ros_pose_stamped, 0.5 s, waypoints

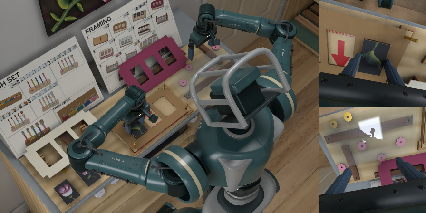R 457 -308 129, 0 0 -100, 0 100 0, 107. L 397 102 45, 1 0 -100, 0 100 0, 57. Base. Camera -326 693 1588, 39 -39 -83, -67 -74 3
right_pose: {position: {x: 0.4566, y: -0.3082, z: 0.1292}, orientation: {x: 0.000, y: -1.000, z: -0.001, w: 0.001}}
right_gripper: {position: 0.1071}
left_pose: {position: {x: 0.3970, y: 0.1019, z: 0.0447}, orientation: {x: 0.002, y: 1.000, z: 0.001, w: 0.007}}
left_gripper: {position: 0.0568}
base: {forward: 0.0000, left: 0.0000, turn_left: 0.000}

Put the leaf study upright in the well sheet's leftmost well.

right_pose: {position: {x: 0.4557, y: -0.3081, z: 0.1288}, orientation: {x: -0.001, y: -1.000, z: -0.003, w: -0.003}}
left_pose: {position: {x: 0.3970, y: 0.1019, z: 0.0387}, orientation: {x: 0.002, y: 1.000, z: -0.001, w: 0.004}}
left_gripper: {position: 0.0454}
base: {forward: 0.0000, left: -0.0004, turn_left: 0.000}
